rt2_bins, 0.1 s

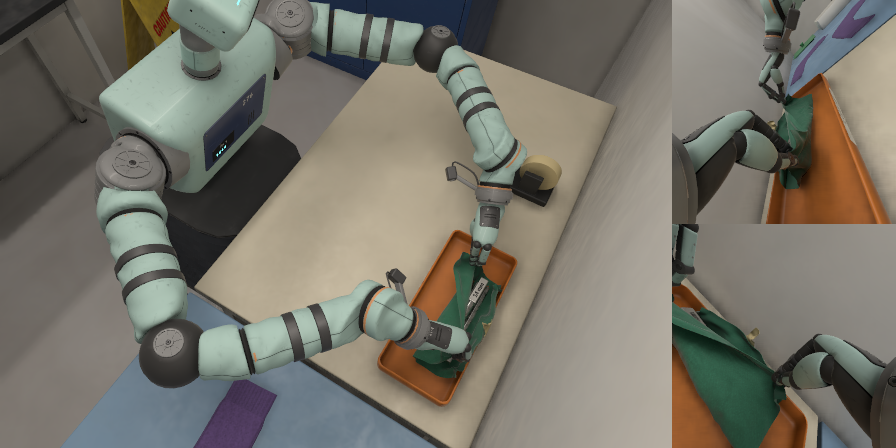R 690 -140 67, 24 19 -95, 95 18 27, 0, tips 9 40 104, 15 39 104, 1 42 107. L 649 34 68, 10 -24 -97, -38 89 -26, 0, tips 12 -32 105, 14 -42 105, 4 -38 105. Base. Camera 654 -457 883, -28 44 -85, 85 52 -1

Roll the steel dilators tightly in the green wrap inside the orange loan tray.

0 129 128 127 128 128 128 255 128 128 128 128 128 128 128 128 128 130 129 129 129 128 131 255 128 128 128 128 128 128 128 128 128 128 128 128
